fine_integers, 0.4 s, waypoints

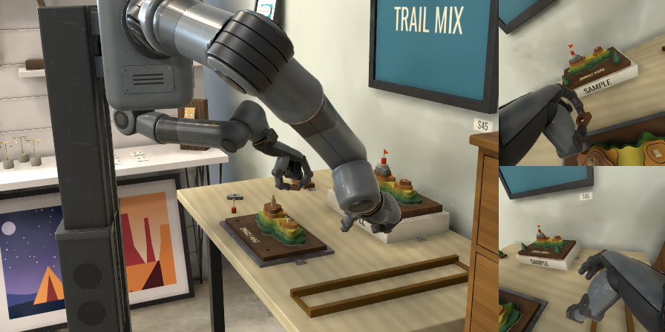R 461 -165 120, -16 65 -74, 97 24 0, 64, tips 17 6 124, 27 87 125, 6 87 125, -13 41 66. L 371 137 104, 6 -14 -99, -88 -47 1, 8, tips 16 -29 107, 25 -61 109, 6 -45 64, -14 -43 57. Base. Camera 111 -1261 566, 10 96 -27, 99 -11 -3
46121,-16468,11956,-15379,-19659,-5947,6401,1686,638,12376,2719,8663,12473,560,8715,12452,-1315,4064,6642,37122,13651,10350,26071,-15691,1946,760,1637,-2872,10730,2521,-6090,10903,560,-4473,6416,-1353,-4266,5679,0,0,0

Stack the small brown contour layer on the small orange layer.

46117,-16495,11998,-15365,-19678,-5961,6387,1680,659,12376,2760,8642,12475,560,8749,12448,-1336,4074,6594,34195,4237,10169,25319,-16615,1963,0,1837,-3672,10430,2521,-5290,10503,560,-4471,6415,-1343,-4270,5668,0,0,1
